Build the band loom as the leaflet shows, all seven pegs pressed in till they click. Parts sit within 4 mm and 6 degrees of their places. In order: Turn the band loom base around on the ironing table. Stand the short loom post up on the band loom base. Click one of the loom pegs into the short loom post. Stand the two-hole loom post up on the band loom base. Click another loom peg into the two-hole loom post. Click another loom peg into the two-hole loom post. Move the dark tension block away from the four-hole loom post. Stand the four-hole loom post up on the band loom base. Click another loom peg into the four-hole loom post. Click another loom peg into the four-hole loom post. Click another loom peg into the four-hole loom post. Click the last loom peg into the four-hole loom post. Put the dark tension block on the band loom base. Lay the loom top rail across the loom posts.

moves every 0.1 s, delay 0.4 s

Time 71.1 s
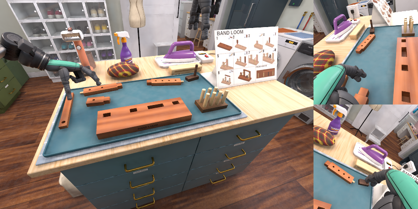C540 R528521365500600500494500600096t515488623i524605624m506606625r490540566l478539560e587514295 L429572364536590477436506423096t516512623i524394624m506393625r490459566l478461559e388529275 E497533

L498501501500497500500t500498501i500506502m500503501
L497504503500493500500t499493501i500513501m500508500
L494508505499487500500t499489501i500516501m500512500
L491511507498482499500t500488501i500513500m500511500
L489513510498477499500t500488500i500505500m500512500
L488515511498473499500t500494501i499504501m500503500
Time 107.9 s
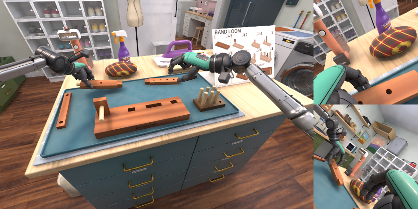C540 R515566377447580527427441533032t515523625i524570625m507570626r490540566l478539560e596564284 L422584395519597517524513404038t515481624i524428625m506428625r490459558l479460552e395535281 E496533

R491506498499494498500 L529476479510517521500r500498499l500499499
R497502499500497499500 L530477479510517520500
L529478479509517520500e497487494
L529479479509518521500
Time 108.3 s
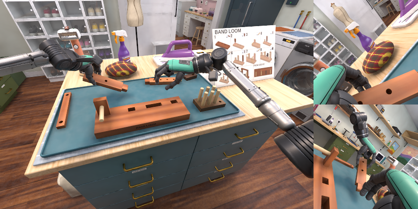C540 R504574374449586508415449512032t515523625i524570625m507570626r490540566l478539560e581563295 L434572386494595531492530405038t515481624i524428625m506428625r490458556l478459551e390529276 E496533

L528480479510518521500
L528485477510517521500
L528486477510517521500
L528488476509517520500
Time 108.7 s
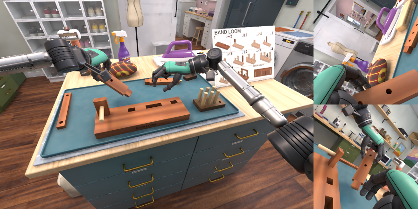C540 R502576374450587505414450509032t515523625i524570625m507570626r490540566l478539560e577562297 L445562378476584549458536417038t515481624i524428625m506428625r490457556l478458550e388525273 E496533

L527492476509517520500
L527496475510517521500e500492499
L526499476510517520500e502493499
L523501479508515518500e501495500
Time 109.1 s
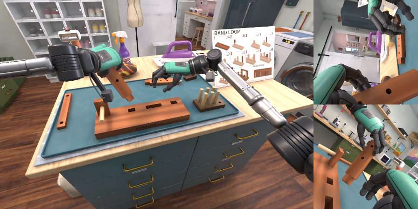C540 R502576374450587505414450509032t515523625i524570625m507570626r490540566l478539560e577562297 L457555369467565568428529437038t515481624i524428625m506428625r490457556l478458550e387522271 E496533

L518504484506511514500e502498502
R499498500 L513501489505508509500e502496501
L507501493503505505500
L503500496501502503500
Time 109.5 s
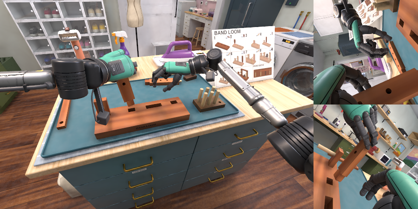C540 R502576374450587505414450509032t515523625i524570625m507570626r490540566l478539560e577561297 L469553359469543585408510461038t515481624i524428625m506428625r490457556l478458550e387518270 E496533

L501500498500501501500
hold
L500500500
hold
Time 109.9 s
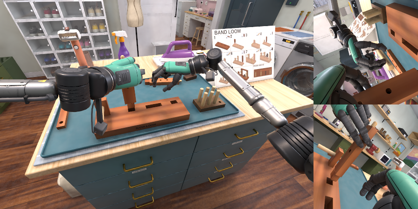C540 R502576374450587505414450509032t515523625i524570625m507570626r490540566l478539560e577562297 L474553355473534590404500472038t515481624i524428625m506428625r490457556l478458550e388518271 E496533

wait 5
R500499499 L500500500
L501502501499500501500
L501504501
L500504500
L500505500
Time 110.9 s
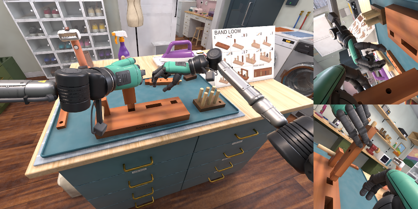C540 R502576374450587505414450509032t515523625i524570625m507570626r490540566l478539560e577562297 L474553355474534590404500472038t515481624i524428625m506428625r490457556l478458550e388518271 E496533

L500505500
L500505500
L500505499
L500504499
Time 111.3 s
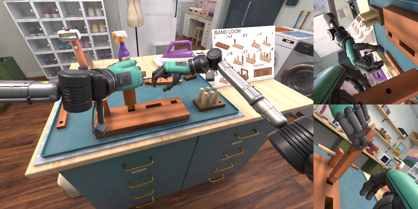C540 R502576374450587505414450509032t515523625i524570625m507570626r490540566l478539560e577562297 L474555355474535590404499472038t515481624i524428625m506428625r490457556l478458550e388518271 E496533

L500504500
L499504500
L500504499
L500504499
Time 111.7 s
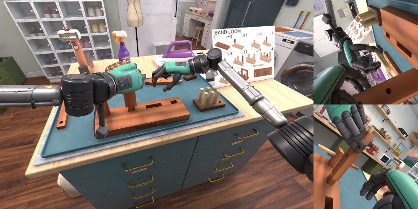C540 R502576374450587505414450509032t515523625i524570625m507570626r490540566l478539560e577562297 L474558355474535590404499472038t515481624i524428625m506428625r490457556l478458550e388519272 E496533

L500504500
L500504500
L500505500
L500505499
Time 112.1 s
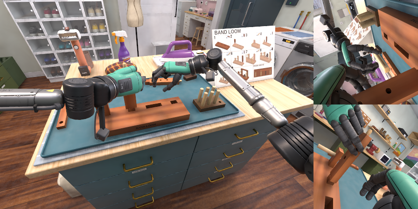C540 R502576374450587505414450509032t515523625i524570625m507570626r490540566l478539560e577562297 L474560355473535590404499472038t515481624i524428625m506428625r490457556l478458550e388521272 E496533

L500504499
L500504500
L500504500
L500503499499500500500
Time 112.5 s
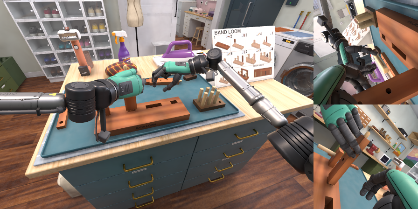C540 R502576374450587505414450509032t515523625i524570625m507570626r490540566l478539560e577562297 L474562355474535590404499472038t515481624i524428625m506428625r490457556l478458550e388522273 E496533

Lt504473493
hold
hold
L499502500t503480496i499509498m500509498
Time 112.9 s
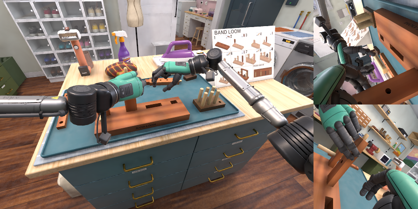C540 R502576374450587505414450509032t515523625i524570625m507570626r490540566l478539560e577562297 L474563355474534590404499472038t515481624i524428625m506428625r490457556l478458550e388523273 E496533

L499501500t501494499i500503499m500503499
Lt500501500i500499500m500499500
R501500500 L500501500t500502500i500499500m500499500
R505499499499500499500 L501500497t500502500i500498500m500498500
R512498498498501497500 L502498494t500502500i500498500m500498500
R522497497497503494500 L503494490500499499500t500505500i500494500m500493500r500501502l500501501
R532497496496504491500 L505492487499498498500t500507500i500491500m500490500r500502504l500501503
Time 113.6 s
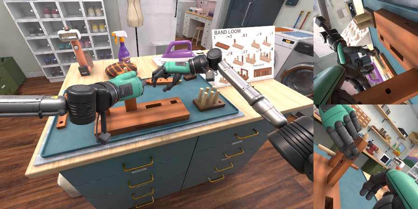C540 R502576374450587505414450509032t515523625i524570625m507570626r490540566l478539560e577562297 L474563355474535590404499472040t515482624i523427625m506427626r490457556l478458550e388523273 E496533

R542495495495505487500 L508490487498495496500i500492500r500504505l501502506e505491504
R549494494494506485500 L509487490496492493500r500502506l500500504
R553495494494507485500 L509486496494488489500r500501504l500500502
R552497494493507485500e523483492 L509485501493484487500l500500502
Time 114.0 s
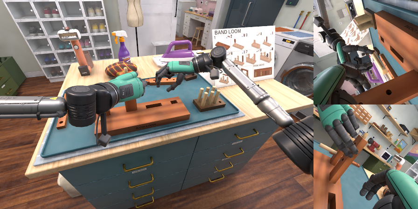C540 R508575373455589504412454512032t515523625i524570625m507570626r490540566l478539560e581561296 L475563353473535590404499472046t514485624i523424625m506424626r490457556l478459551e388523273 E496533

R546498495494506486500e518483494 L507485505492482485500r500500502
R539500496495505488500 L504486506491482484500r500500502
R528500497496504492500 L501486507491481484500r500500502l500500502
R518502498497502495500 L499487507491481485500r500500502
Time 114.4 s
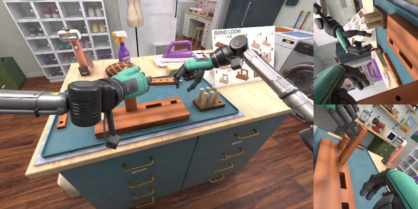C540 R529574371474597500406475523032t515523625i524570625m507570626r490540566l478539560e591555293 L478558349467544584409508460060t514491624i523416625m506416626r490460562l478460556e391519276 E496533

R509501499499501497500 L498488507492482485500
L497490507492482484500l501501501e510496507
L496491506492481484500e509496506
R500499500 L495490506492481484500e509497506
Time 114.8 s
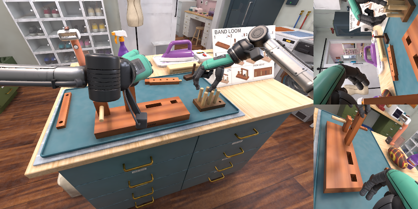C540 R547573369490599494406493533032t515523625i524570625m507570626r490540566l478539560e597549290 L480552351459563566427520435060t515491624i523416625m506415626r490460565l478460557e399517281 E496533

L494492506491482484500
L494493506491482485500
L494493506491482485500
R500500500 L494493506492482484500
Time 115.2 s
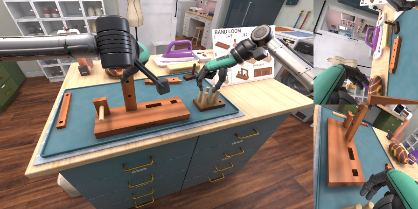C540 R549574368493599493406496534032t515523625i524570625m507570626r490540566l478539560e598549290 L479548353460580545454525415060t515491624i523416625m506415626r490460566l479461559e404516285 E496533

L493493506492481484500
L493494506491482485500
L494495505492484486500
L494496504494486488500e502499501
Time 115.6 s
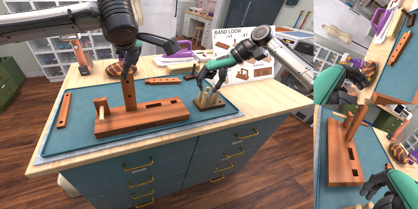C540 R549574368493599493406496534032t515523625i524570625m507570626r490540566l478539560e598549290 L476546355472593523485520403060t515491624i523416625m506415626r490460566l479461559e407516287 E496533

L496497503495489491500
L497498502497493494500
L499498501499496497500
hold
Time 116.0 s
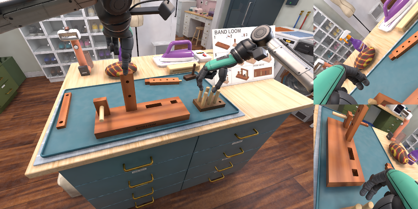C540 R549574368493599493406496534032t515523625i524570625m507570626r490540566l478539560e598549290 L474544356491599506515507401060t515491624i523416625m506415626r490460566l479461559e409517288 E496533

hold
R500503499t500504500i500498501m499496500 L500503500t500497500i500503500m500503500
R500506499t500506500i500496501m499494500 L500507500500500500500t500495500i500505500m500505500
R500509500499500499500t500506499i500496500 L499512499i500505500m500505500
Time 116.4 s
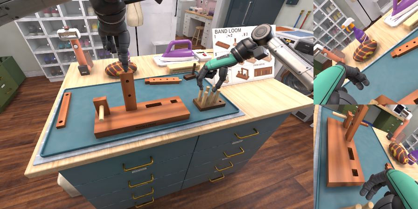C540 R549573368493599493406496534032t515523625i524570625m507570626r490540566l478539560e598549290 L473542357500600500527500404060t515491624i523416625m506415626r490460566l479461559e410517288 E496533

R500512500t500506500i500493500m500494500 L499515499t500495500i500505500m500505500
R500513499t500505500i500493500m500494500 L499516499t500496500i500505500m500506500
R500511499500501500500m500494500 L500514500t500496500i500505500
R500507500t500505500i499493500m500494500 L500509500t500496500i500505500m500506500
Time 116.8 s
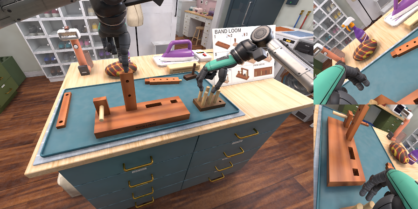C540 R549575368493599493406496534026t515526625i524568626m506567626r490540566l478539560e598549289 L474544357500600500528500404056t515489624i523418625m506418626r490460566l479461559e409517288 E496533

R500504500t500505500i500493500m500494500 L500505499t500496500i500505500m500506500
Rt500505499i500493499m500494499 Lt500496500i500505500m500506500
Rt501506498i499496498m500497498 Lt500496500i500505500m500506500
Rt502515495i498494497m500495497r500500497l501500498 Lt500496500i500505500m500506500
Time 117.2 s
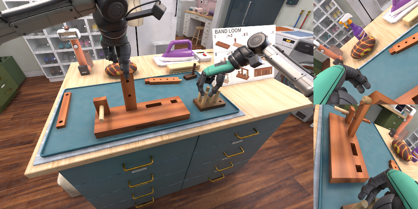C540 R550580368494599492406497534013t515532625i524561626m506560626r490540566l478539560e598551289 L473550357500600500528500404044t515484624i523425625m506425626r490460566l479461559e408520288 E496533

Rt503523491i497491496m500492495 Lt500496500i500505500m500506500
R500498500t503524491i497489496m499490495r500500497l501501497 Lt500495500i500505500m500506500
R500496499i497488495m499489494r500500497l501500497 Lt500495500i500505500m500506500
R499492499501499500500t502522491i498487495m499488494r500500497 Lt500495500i500505500m500506500
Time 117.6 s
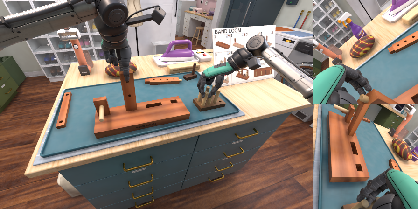C540 R550581368494599492406497534007t515533625i525556626m506556626r490540566l478539560e598551289 L473552357501600500528500404034t515480624i523431625m506431626r490460566l479461559e408521288 E496533

R497489498503499500500r500500497l500500498 Lt500495500i500505500m500506500
R490487494507497499500r500500497l500500498 Lt500499500i500505500m500501499
R484487490511496499500 Li500505500
R476489485516494498500m500491496r500501497l500501498e515500486 Lt500496499i500501499m500503498
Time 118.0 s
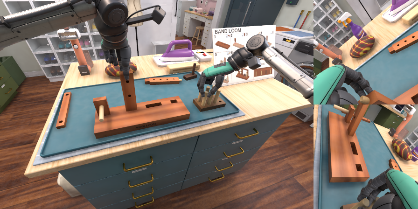C540 R549581368494599492406497534005t515536624i523557626m506556625r490540563l479540557e598551289 L473552357501600500528500404022t515475624i523437625m506439626r490460566l479461559e408521288 E496533

R470492482520492498500 Lt501487497i499503498m500507498r500499499l500500499
R466495479523490498500 Lt502479494i499507497m500511496r500500497l500500497
R465497478524490497500i495486494m500491495r500501499l500501498 Lt502474492i498511496m499513495l501500497
R464498478525490497500 Lr500500497
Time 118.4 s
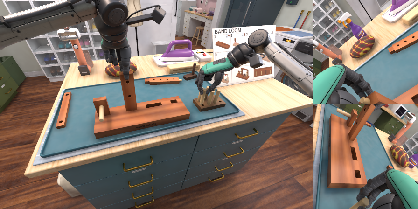C540 R545576366495600502405495530003t515537624i526557626m506555625r490540559l479539554e601551287 L473552357501600500528500404018t515474625i524441626m506441626r490460566l479461559e408521288 E496533

R463500478525490498500 Lt502476492r500500497l501499498
R463502478524490498500t501517494i497486495m500492496r499501499l500501499 Ll500500498
R464503479524490498500t501515495i497487495m500494497 Lr500500497l500500498
R464504479524490498500t501517494i497486495m499493496r499501499 Lr500500497l500500498
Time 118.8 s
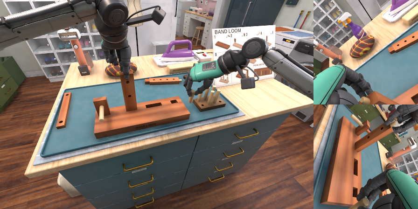C540 R531573359497594534401491514004t515537624i525557626m506555625r490541557l478541552e607553280 L473552357501600500528500404015t515472624i524442625m507442626r491460564l479461557e408521288 E496533

R464504479524490498500t501520492i496485494m499492495
R464505480525490498500t501518493i496486495m500493496 Lm500513494r499499497l500499498
R464505480525490497500t502519493m500492496r500501500
R464504481525490497500
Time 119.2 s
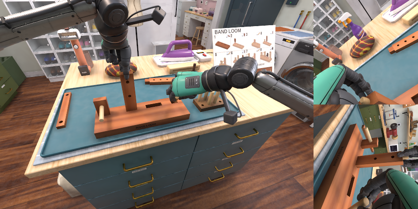C540 R515573351492575566400493496004t516537624i525558626m506555625r490542556l478542551e609556276 L473552357500600500528500404014t515471625i523442625m506442626r491460561l479461555e408521288 E496533

R465504483524490498500i496486494
R467504486523491498500t502519492i496485494 Lr500499499l500499499
R472504490520492498500t502520492m500491496
R479503493514494498500i496485494
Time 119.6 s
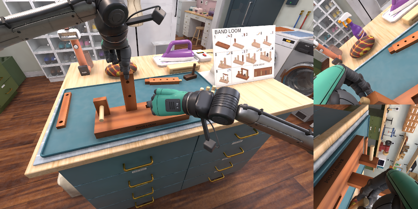C540 R499574342483547587402502479004t515537624i525558626m506555625r490543556l478542550e606564275 L473552357500600500528500404014t515471625i523442625m507442626r490459557l479460552e408521288 E496533

R486502496509497499500
R493501498505498500500 Lr500498499l500499500
R498501499502499500500
R500500500
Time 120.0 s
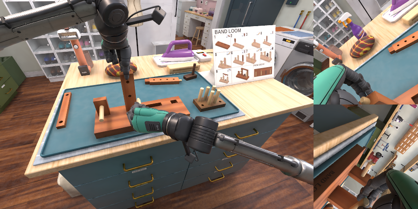C540 R484575336471517594406514469004t516537624i525557626m506555625r490543556l478542550e599574274 L473552357500600500528500404014t515471625i523442625m507442626r490459557l478459551e408521288 E496533

hold
hold
R500499501502498501500
R500499502504496501500
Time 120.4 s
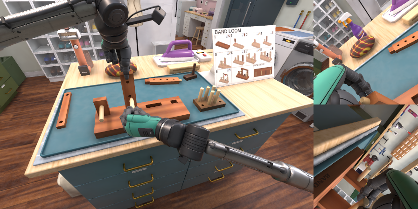C540 R480575335468508594407517467004t516537624i525557626m506555625r490543556l478542550e596577274 L473552357500600500528500404014t515471625i523442625m507442626r490457556l478458551e408521288 E496533

R501500502504496501500
R501500502503496501500
R500500503i495484494
R499499504
